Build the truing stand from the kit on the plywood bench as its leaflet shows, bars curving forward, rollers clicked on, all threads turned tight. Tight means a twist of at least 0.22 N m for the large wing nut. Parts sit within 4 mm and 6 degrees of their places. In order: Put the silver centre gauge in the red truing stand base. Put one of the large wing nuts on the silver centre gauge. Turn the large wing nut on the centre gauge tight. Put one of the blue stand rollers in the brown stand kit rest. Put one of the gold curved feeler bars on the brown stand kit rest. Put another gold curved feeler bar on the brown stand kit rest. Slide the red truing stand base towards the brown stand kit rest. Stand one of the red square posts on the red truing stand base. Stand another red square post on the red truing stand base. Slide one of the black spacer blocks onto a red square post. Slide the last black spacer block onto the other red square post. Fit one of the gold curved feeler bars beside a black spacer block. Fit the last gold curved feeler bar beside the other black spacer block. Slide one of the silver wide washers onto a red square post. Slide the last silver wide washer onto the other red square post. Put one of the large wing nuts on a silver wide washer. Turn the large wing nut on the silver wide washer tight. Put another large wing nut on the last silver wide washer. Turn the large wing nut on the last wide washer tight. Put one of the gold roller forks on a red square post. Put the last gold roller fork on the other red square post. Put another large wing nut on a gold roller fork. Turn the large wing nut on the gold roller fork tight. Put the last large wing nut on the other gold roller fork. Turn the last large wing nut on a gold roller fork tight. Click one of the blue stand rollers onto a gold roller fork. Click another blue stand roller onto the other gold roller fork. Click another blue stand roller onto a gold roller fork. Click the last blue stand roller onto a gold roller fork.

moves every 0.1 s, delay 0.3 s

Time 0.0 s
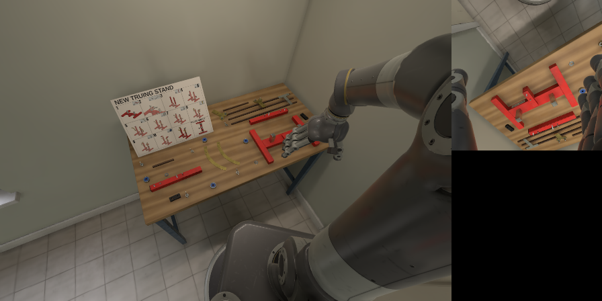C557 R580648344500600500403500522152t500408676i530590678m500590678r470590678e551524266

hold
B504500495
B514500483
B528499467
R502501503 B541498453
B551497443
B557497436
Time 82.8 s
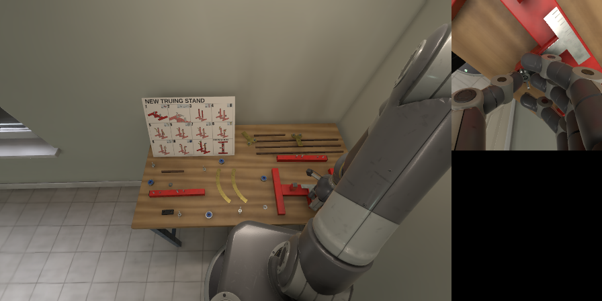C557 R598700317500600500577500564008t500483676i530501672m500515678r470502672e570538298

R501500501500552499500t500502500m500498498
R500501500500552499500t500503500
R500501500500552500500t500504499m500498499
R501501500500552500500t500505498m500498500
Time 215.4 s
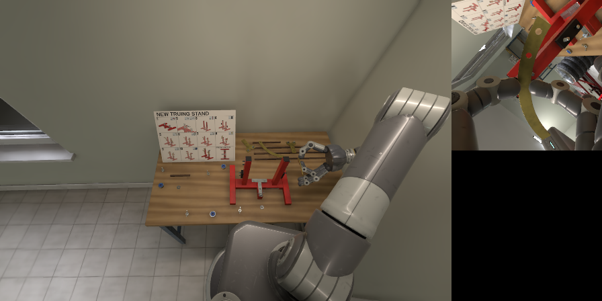C557 R583684354406531510512560421009t500480659i530594676m500513661r470594676e602579321

R494497496492499506500
R497500499497499503500
hold
R500500499
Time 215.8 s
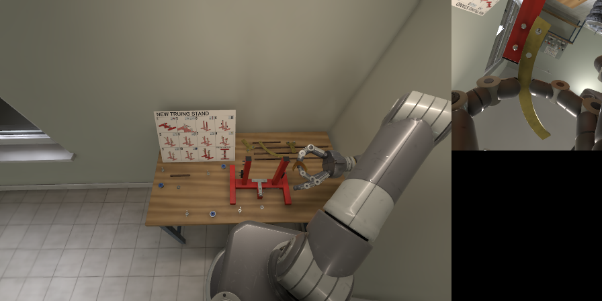C557 R576675346401510507497534406009t500480659i530594676m500513661r470594676e605580319

hold
hold
R499500506500500502500
R499500512500501504500
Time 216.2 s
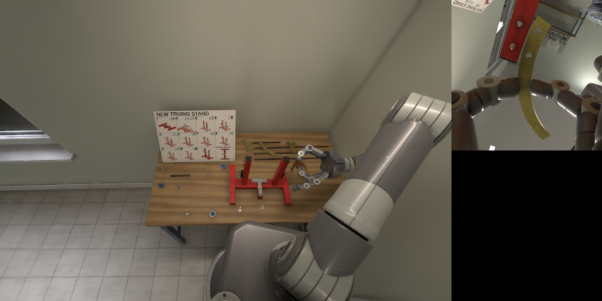C557 R576675345400508506497531405009t500480659i530594676m500513661r470594676e605581319

R499500513500501504500
R499500510500500503500
R499500506500500502500
R498500503
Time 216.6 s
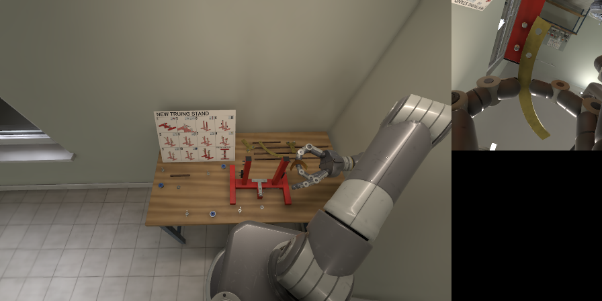C557 R576675348400505506496531405009t500480659i530594676m500513661r470594676e606583320

R497500501500501500500
R496500500
R496500500
R497500500
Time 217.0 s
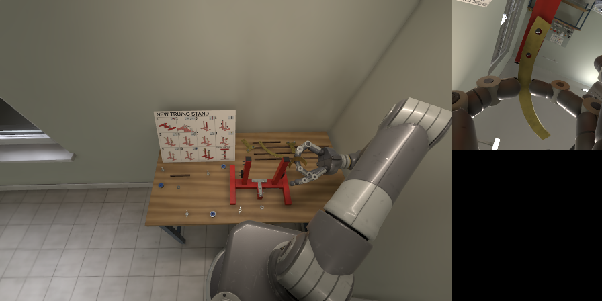C557 R575675351400502506495531405009t500480659i530594676m500513661r470594676e607586320

hold
hold
hold
R498499500
